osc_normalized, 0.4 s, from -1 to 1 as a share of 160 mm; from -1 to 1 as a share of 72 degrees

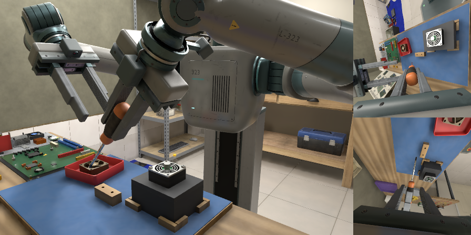R 614 -12 236, 6 70 -72, -100 7 -1, 52. L 625 52 218, -8 -66 -74, 6 74 -67, 29. Base. Camera 941 401 340, -81 -54 -23, -56 83 0

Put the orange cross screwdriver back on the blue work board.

[0.006, 0.005, 0.004, 0.002, 0.004, -0.011, 0.19, 0.000, 0.000, 0.000, 0.000, -0.003, 0.001, 1.00, 0.000, 0.000, 0.000]
